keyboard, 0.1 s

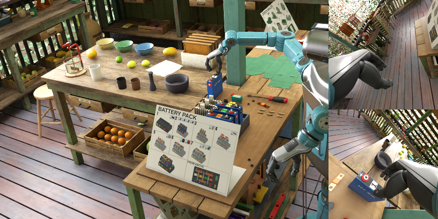R 165 995 2046, 0 100 0, -85 0 53, 42, tips 16 18 125, 21 75 125, 4 75 125. L 269 841 935, 0 100 0, 99 0 12, 43, tips 15 -18 125, 21 -76 126, 5 -76 126. Base. Camera 2036, -6 51 86, 99 12 0

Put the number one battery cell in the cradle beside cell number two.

R> a1 f4 z7 thumb 0 -5 0 index 0 6 0 middle 1 6 0 L> x1
